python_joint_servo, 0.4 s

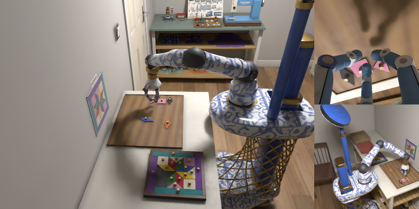R joints -34 62 -66 96 63 66 4, 549 -70 866, 0 0 -100, 58 -82 0, 19, tips 0 -17 146, 15 9 146, -15 9 147. Torso joints 531. Base. Camera 377 1150 1717, 10 -80 -59, -99 -9 -5
arm.servo_j([-0.590, 1.088, -1.154, 1.682, 1.092, 1.155, 0.072])
arm.gripper.move(0.019)
arm.move_thumb(0.000, -0.017, 0.146)
arm.move_index(0.015, 0.009, 0.146)
arm.move_middle(-0.015, 0.009, 0.147)
torso.move(0.531)
base.move(0.000, 0.000, 0.000)

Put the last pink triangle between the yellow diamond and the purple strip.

arm.servo_j([-0.445, 1.142, -1.154, 1.582, 1.115, 1.185, 0.129])
arm.gripper.move(0.018)
arm.move_thumb(0.000, -0.017, 0.147)
